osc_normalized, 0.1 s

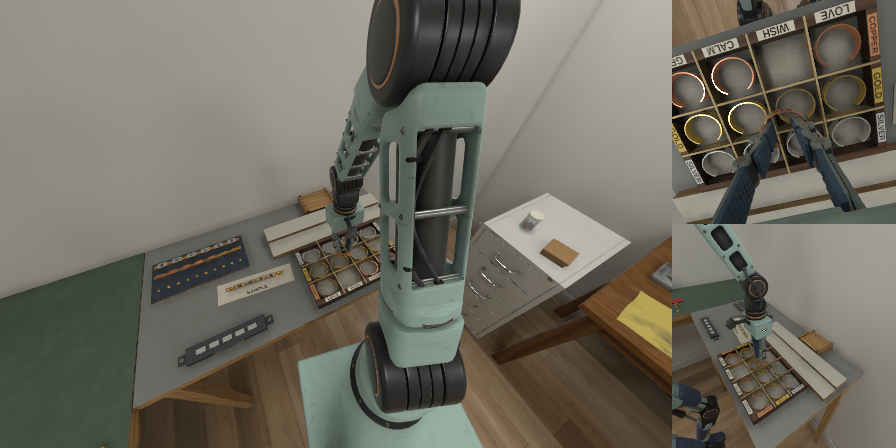R 409 -25 75, 0 -1 -100, -19 98 -1, 34. Camera -4 114 683, 64 -17 -75, -26 -96 0

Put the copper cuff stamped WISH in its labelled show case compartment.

[-0.132, 0.008, -0.020, 0.000, 0.000, 0.000, 0.52]
